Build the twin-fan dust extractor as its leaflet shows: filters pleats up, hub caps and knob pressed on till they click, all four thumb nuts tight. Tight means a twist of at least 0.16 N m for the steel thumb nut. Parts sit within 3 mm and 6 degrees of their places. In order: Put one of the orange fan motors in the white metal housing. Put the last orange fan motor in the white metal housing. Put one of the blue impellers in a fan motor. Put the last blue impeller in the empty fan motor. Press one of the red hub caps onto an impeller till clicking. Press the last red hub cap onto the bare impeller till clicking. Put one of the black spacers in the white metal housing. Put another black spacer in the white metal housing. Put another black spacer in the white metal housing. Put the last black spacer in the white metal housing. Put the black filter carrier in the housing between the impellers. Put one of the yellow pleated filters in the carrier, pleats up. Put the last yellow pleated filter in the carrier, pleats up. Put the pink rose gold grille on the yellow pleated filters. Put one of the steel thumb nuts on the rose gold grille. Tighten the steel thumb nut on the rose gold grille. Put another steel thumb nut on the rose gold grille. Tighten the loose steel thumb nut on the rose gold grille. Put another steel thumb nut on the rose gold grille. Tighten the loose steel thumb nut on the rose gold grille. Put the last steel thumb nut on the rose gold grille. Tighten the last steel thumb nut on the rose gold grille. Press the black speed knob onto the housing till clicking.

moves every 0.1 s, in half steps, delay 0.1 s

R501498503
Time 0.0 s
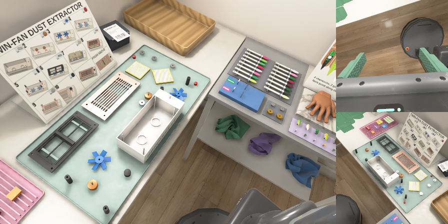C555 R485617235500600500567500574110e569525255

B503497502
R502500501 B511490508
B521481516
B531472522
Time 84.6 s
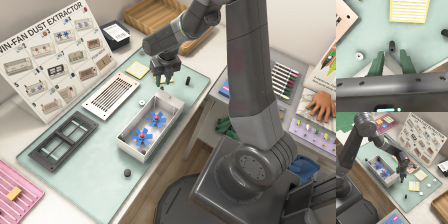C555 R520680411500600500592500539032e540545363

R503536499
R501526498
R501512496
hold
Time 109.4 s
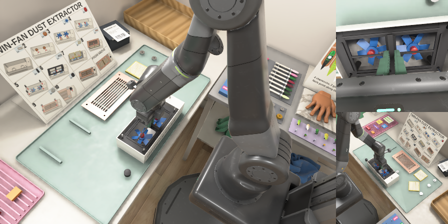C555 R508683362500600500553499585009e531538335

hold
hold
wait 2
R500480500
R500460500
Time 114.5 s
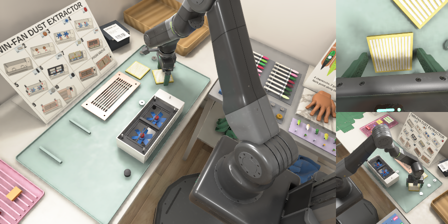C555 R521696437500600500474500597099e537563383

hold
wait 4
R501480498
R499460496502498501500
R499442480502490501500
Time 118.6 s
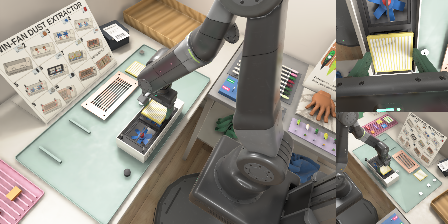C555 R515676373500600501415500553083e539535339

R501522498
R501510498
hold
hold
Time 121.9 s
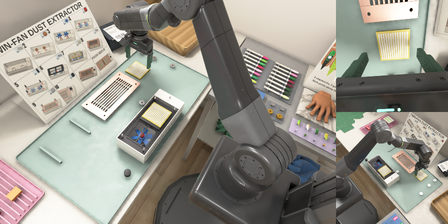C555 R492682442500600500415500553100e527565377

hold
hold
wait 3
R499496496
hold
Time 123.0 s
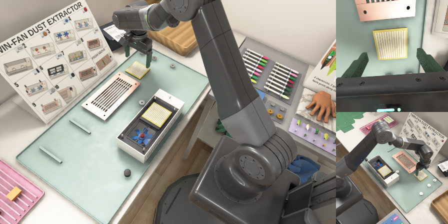C555 R492682443500600500415500553100e526566378

R503550499
R503550499
R501542498
R501526498
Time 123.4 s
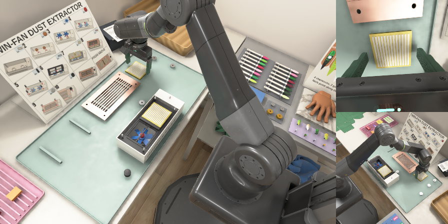C555 R492693443500600500415500553100e524571381

R501512498
hold
hold
R501498496500500500468
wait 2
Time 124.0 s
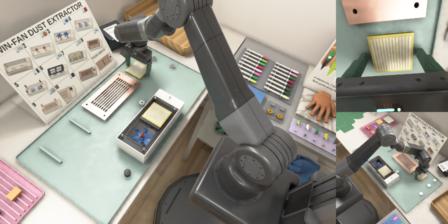C555 R492696443500600500415500553100e523574382

hold
hold
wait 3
R501478498
R499458496
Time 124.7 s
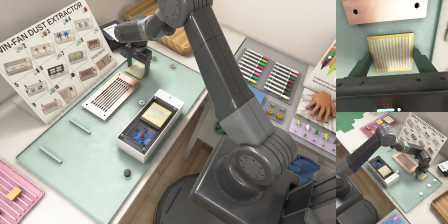C555 R492696443500600500415500553083e523574382

R502446484
R505446463
R508448437
R511452415
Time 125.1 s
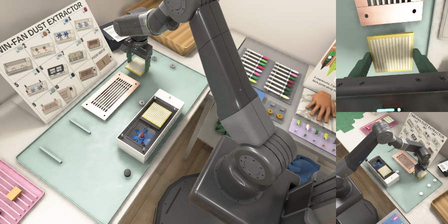C555 R492686439500600500415500553083e526566377

R511456404
R512456400
R512456400
R511458402
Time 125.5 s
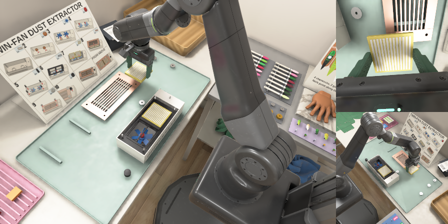C555 R495676420500600500415499553083e529552364

R511470402
R513484403
R513492398
R512496394
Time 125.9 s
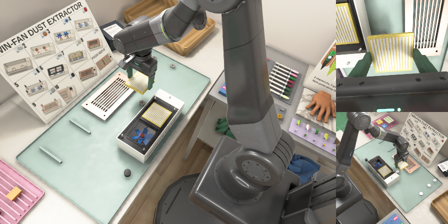C555 R497670399500600500415499553083e534541350

R513498392
R514500395
R514500397
R514500401
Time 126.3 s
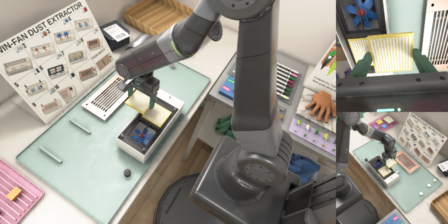C555 R499669376500600501415500553083e537535337

R512502413
R510504429
R505504449
R506504466
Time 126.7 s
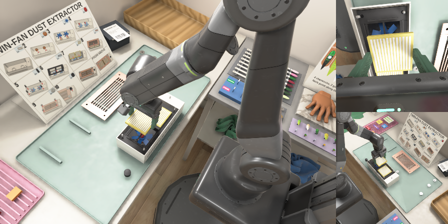C555 R502670357500600501415499553083e540532327

R504502482
hold
hold
hold
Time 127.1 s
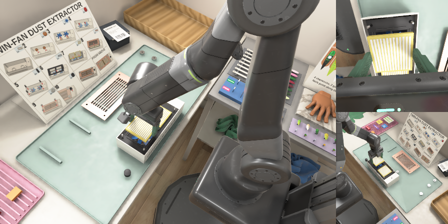C555 R502671352500600500415500553083e540532325

hold
hold
R501500503
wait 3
R503514499
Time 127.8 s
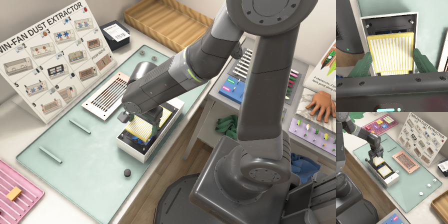C555 R502671352500600500415500553083e540532325

R503530499
R500540500
R500540500
R502532501
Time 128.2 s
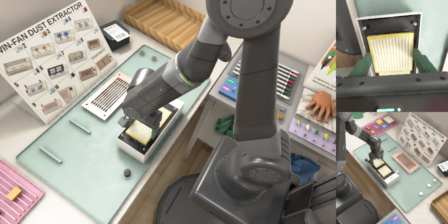C555 R502677352500600500415500553083e534535326

R503522499
R503512499
hold
hold
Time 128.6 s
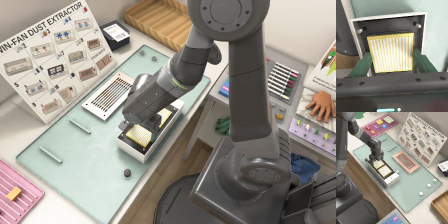C555 R502682352500600500415500553083e529538328

R502500501500500500510
R502500501500500500505
hold
hold
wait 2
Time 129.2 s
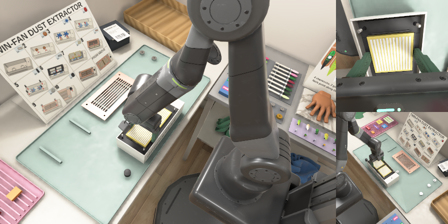C555 R502682352500600500415500553088e529538328

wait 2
R501480498
R501460498500502500500
R502452501503506499500
R499454504505512498460
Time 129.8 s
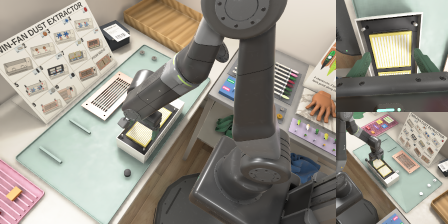C555 R502676352500600500416500554088e533535327

R488460509505520498460
R479468516508528496460
R472478520508530494500
R467488522508530494500
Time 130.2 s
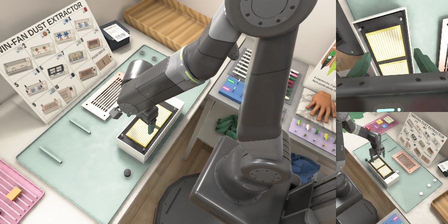C555 R499668355503600505426499567088e539532324

R466498524509530493460
R468502525509532493477
R469504523507532492500
R469504523506530494500
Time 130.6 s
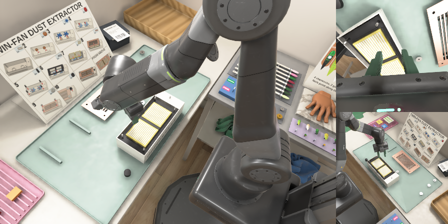C555 R491668360511599509444498583037e533535325

R467504522506530494500
R467504520505530491500
R467504520505530491500
R469504523505530491500
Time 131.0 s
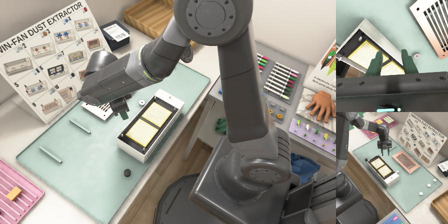C555 R484669365519598510464497593037e525540328

R469504521503532491500
R469504521503532491500
R470508519503530491500
R471512517503530491500
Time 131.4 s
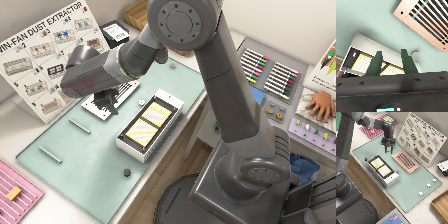C555 R477670370528596507487496599037e517547332

R471516517501530490500
R471516517501530490500
R471516517501530490500
R471516517499532491500
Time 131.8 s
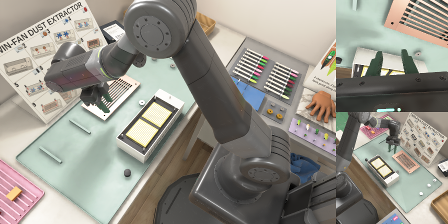C555 R470674373537593501510495599037e508556336

R472518518499532491500
R471518517499530491500
R469516515497530490500
R471516515497530490500
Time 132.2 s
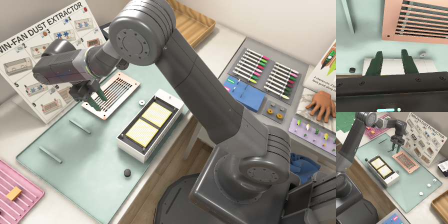C555 R463678377543590491533494594037e500567342

R476514513497530490500
R480510508496528492500
R490506505498518495500
hold
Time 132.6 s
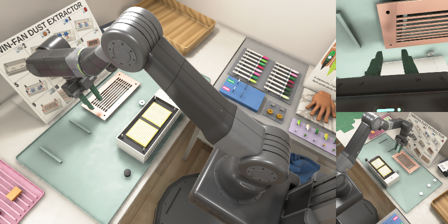C555 R457681380545587479551494586037e495578348

hold
hold
R500498500
R500500500
R500516500
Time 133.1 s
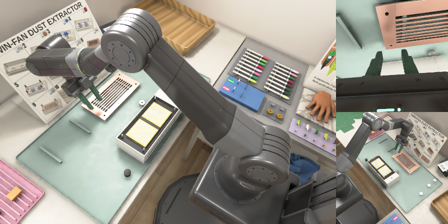C555 R457681380546586478552494585037e495579349

R501532498
R503542499500502500500
R503542499
R502534501
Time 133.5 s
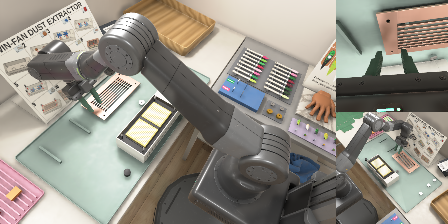C555 R457687380546586478553494585037e493583349

R502524501
R502510501
hold
R501500498499500502478
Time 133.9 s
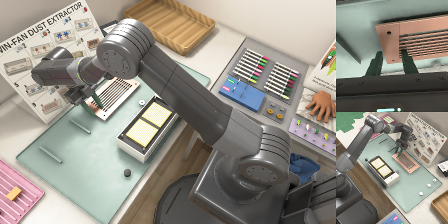C555 R457692380546586478553494585037e492586350

hold
hold
hold
hold
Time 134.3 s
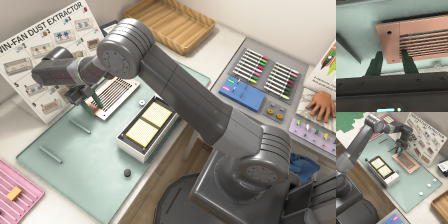C555 R457692380545586478553494585037e492586350

R503500499500500500500
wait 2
R503498499
R503496499
R502494501
R502490501
R502480501
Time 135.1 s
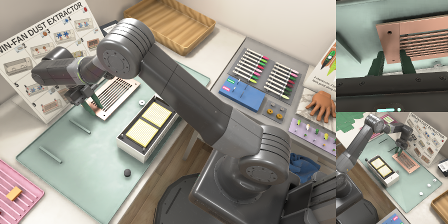C555 R457692380545586478553494585031e492586350

R503470499
R500452500
R500438500
R502424501
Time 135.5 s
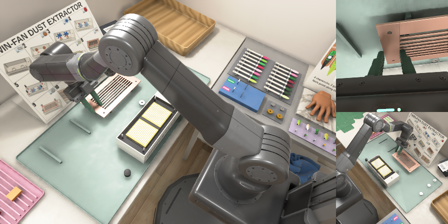C555 R457686380545586477553495585031e493582349

R505420498
R512426489
R523442478
R539464461
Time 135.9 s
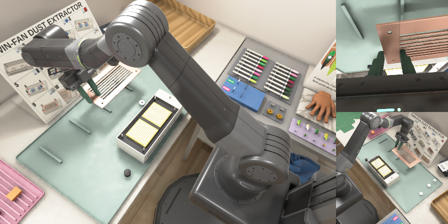C555 R458670379545587478553495585031e498572347

R556484445
R565496436
R567502432
R567504432
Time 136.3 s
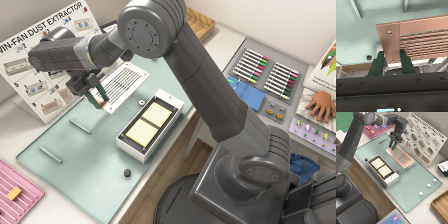C555 R469666368545587477553495585031e506560341

R568504433
R566504434
R562504439503500499500
R556502445
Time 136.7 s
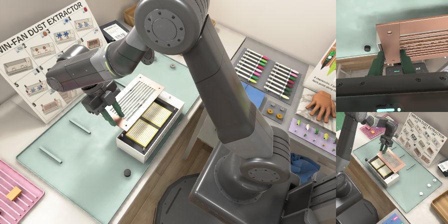C555 R483668353545587478553495585031e513551333

R549502452
R541502462
R532502469
R525500477
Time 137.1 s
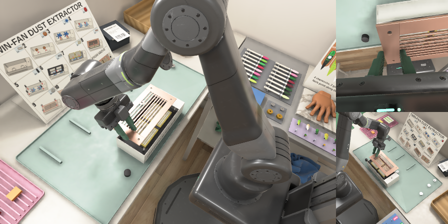C555 R493669342545587478553494585031e518545327

R518500485
R509498493
hold
hold
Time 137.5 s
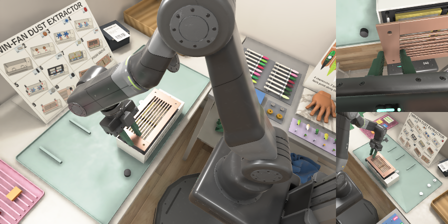C555 R497669339545587478553494585031e519544325

hold
R504512501501500498500
R504526501
R502528501
R503520499
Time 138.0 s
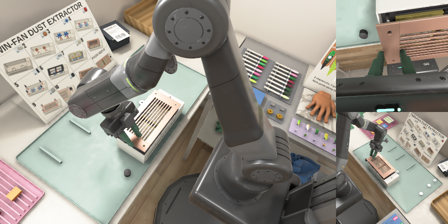C555 R497672339546586478553494585031e517546326

R503510499
hold
R502498501
hold
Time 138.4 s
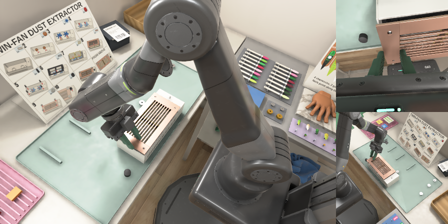C555 R497675339545586478553494585031e515547326

hold
hold
R502506501
R502514501
R502512501
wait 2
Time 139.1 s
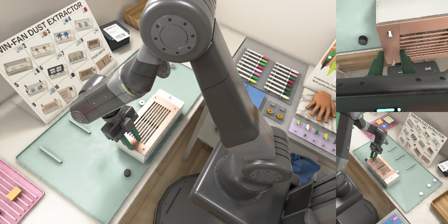C555 R497678339545586478553494585031e514549327

hold
hold
R502498501500500500510
R502498501500500500506
hold
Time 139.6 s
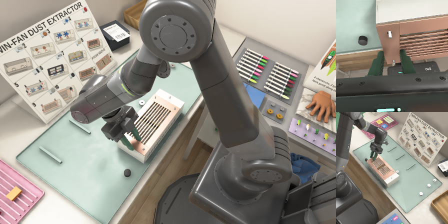C555 R497678339545586477553494585031e514549327

hold
hold
hold
R503500499
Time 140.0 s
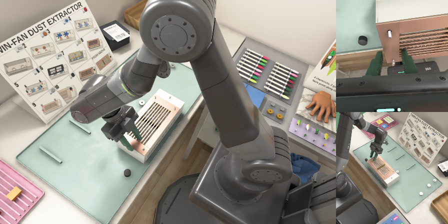C555 R497678339546586478553494585037e514548327

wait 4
R502478501
R501458504499498502503
R501450520504488508500
R505454540506476513500
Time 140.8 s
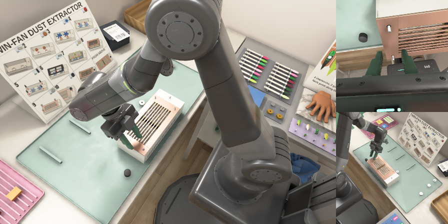C555 R497673339545586478552494585037e517546326

R506470561507472517500
R505488576506472519500
R507498583506472519500
R507500583504472518500
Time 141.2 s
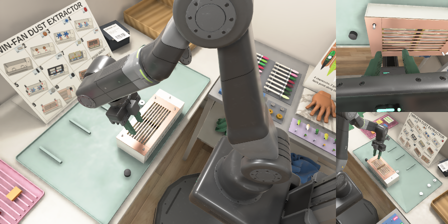C555 R498667351538592490536496593040e525540328

R505500582504472518500
R505500582503472520500
R505500582501472520500
R505500580500472519500
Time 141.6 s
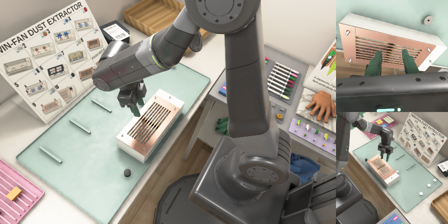C555 R499667369525597499516497599040e530539334

R505502580500472519500
R504502578500472519500
R505514570498472518500
R503530558498474518500
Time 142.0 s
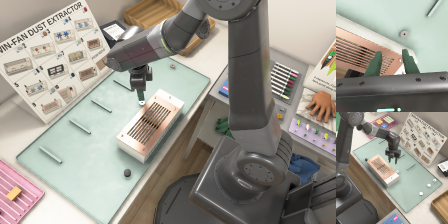C555 R499668387511599501495499600040e534539342

R501546534497480514500
R500554511499488508500
R502546501501494504500
R503532499
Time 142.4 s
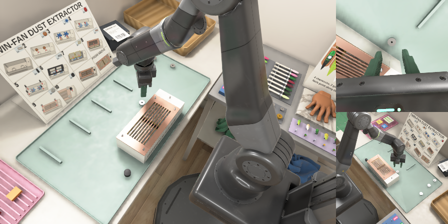C555 R500677396501600500480500598040e531544351

R501516498
R501504498
hold
hold
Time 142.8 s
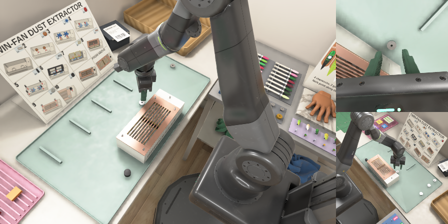C555 R500682396500600500479500598040e529546353

R501518498
R501538498
R501550498
R501552498
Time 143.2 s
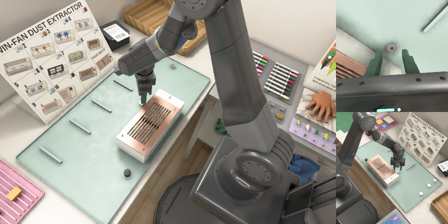C555 R500687396500600500479500598040e527548355

R503542499
R503528499
R501512498
R501504498
